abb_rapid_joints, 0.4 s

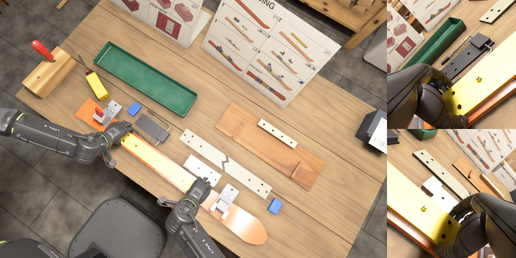R joints 96 48 -119 121 40 -63 92, 492 -159 28, 0 -1 -100, 100 0 0, 47, tips 12 10 104, 18 69 105, 4 69 105, -11 70 102, -23 66 92. L joints 91 50 -113 122 39 -65 89, 491 160 28, 0 0 -100, -100 0 0, 47, tips 13 -10 105, 17 -69 105, 3 -69 105, -11 -70 102, -23 -65 92. Torso joints 652. Base. Camera 474 -145 972, 20 12 -97, 58 -81 2
T_ROB_R: MoveAbsJ [96.0,47.7,-118.7,121.5,39.6,-63.2,92.3], vmax, fine, tool0;
T_ROB_R: g_MoveTo 47.0;
T_ROB_R: Set_thumb [12.4,9.6,104.4];
T_ROB_R: Set_index [17.8,69.0,105.0];
T_ROB_R: Set_middle [4.1,69.4,105.0];
T_ROB_R: Set_ring [-11.0,69.7,101.8];
T_ROB_R: Set_little [-23.1,65.5,91.6];
T_ROB_L: MoveAbsJ [90.9,50.0,-112.7,121.9,38.8,-65.1,88.8], vmax, fine, tool0;
T_ROB_L: g_MoveTo 46.8;
T_ROB_L: Set_thumb [12.6,-9.9,104.5];
T_ROB_L: Set_index [17.3,-69.2,105.3];
T_ROB_L: Set_middle [3.2,-69.4,105.0];
T_ROB_L: Set_ring [-10.7,-69.9,101.7];
T_ROB_L: Set_little [-23.4,-65.4,92.0];
Set_torso [652.1];
Set_base [0.0,0.0,0.0];

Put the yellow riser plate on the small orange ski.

T_ROB_R: MoveAbsJ [97.0,48.1,-118.2,121.9,41.4,-63.6,91.3], vmax, fine, tool0;
T_ROB_R: g_MoveTo 50.0;
T_ROB_R: Set_thumb [12.4,8.3,104.4];
T_ROB_R: Set_index [17.8,70.1,105.1];
T_ROB_R: Set_middle [3.9,70.5,104.9];
T_ROB_R: Set_ring [-11.0,70.7,101.8];
T_ROB_R: Set_little [-23.1,68.0,91.6];
T_ROB_L: MoveAbsJ [91.7,50.2,-112.3,122.2,40.2,-65.6,88.1], vmax, fine, tool0;
T_ROB_L: g_MoveTo 50.0;
T_ROB_L: Set_thumb [12.6,-8.6,104.5];
T_ROB_L: Set_index [17.3,-70.7,105.3];
T_ROB_L: Set_middle [3.2,-70.5,104.9];
T_ROB_L: Set_ring [-10.8,-71.4,101.7];
T_ROB_L: Set_little [-23.4,-68.0,92.1];
Set_base [0.1,-0.1,0.0];
